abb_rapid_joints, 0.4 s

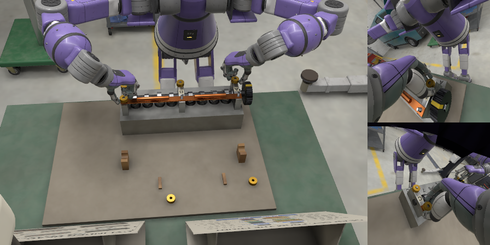R joints 136 61 -106 93 136 -93 -93, 422 -250 159, 0 0 -100, -58 81 0, 27, tips 14 26 124, 23 68 125, 6 69 125, -10 40 61. L joints 125 54 -89 114 133 -83 -71, 356 125 157, 0 1 -100, 66 75 1, 26, tips 15 -28 124, 24 -69 126, 6 -68 126, -10 -40 61. Torso joints 429. Base. Camera 1261 -134 1001, -65 6 -76, 8 100 1
T_ROB_R: MoveAbsJ [135.8,60.9,-105.8,93.5,136.5,-93.4,-92.8], vmax, fine, tool0;
T_ROB_R: g_MoveTo 27.3;
T_ROB_R: Set_thumb [14.0,26.1,123.9];
T_ROB_R: Set_index [23.2,68.2,125.5];
T_ROB_R: Set_middle [5.7,68.6,124.8];
T_ROB_R: Set_ring [-9.8,40.2,61.0];
T_ROB_L: MoveAbsJ [124.9,53.8,-89.5,114.1,132.6,-83.1,-71.5], vmax, fine, tool0;
T_ROB_L: g_MoveTo 26.2;
T_ROB_L: Set_thumb [15.1,-27.5,124.0];
T_ROB_L: Set_index [24.2,-68.9,125.5];
T_ROB_L: Set_middle [6.4,-68.4,125.5];
T_ROB_L: Set_ring [-10.0,-40.1,61.2];
Set_torso [429.0];
Set_base [0.0,0.0,0.0];

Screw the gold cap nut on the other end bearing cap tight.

T_ROB_R: MoveAbsJ [135.9,47.1,-108.1,89.5,129.7,-113.1,-132.3], vmax, fine, tool0;
T_ROB_R: g_MoveTo 20.0;
T_ROB_R: Set_thumb [14.9,29.7,124.9];
T_ROB_R: Set_index [24.2,63.3,125.5];
T_ROB_R: Set_middle [6.7,64.7,125.7];
T_ROB_R: Set_ring [-9.8,40.2,65.1];
T_ROB_L: MoveAbsJ [131.0,69.4,-94.0,132.9,112.2,-58.4,-19.1], vmax, fine, tool0;
T_ROB_L: g_MoveTo 17.9;
T_ROB_L: Set_thumb [15.1,-31.0,125.0];
T_ROB_L: Set_index [23.3,-63.1,125.5];
T_ROB_L: Set_middle [6.4,-62.8,125.6];
T_ROB_L: Set_ring [-10.0,-40.1,66.4];
Set_torso [429.8];
Set_base [0.0,-0.1,0.0];
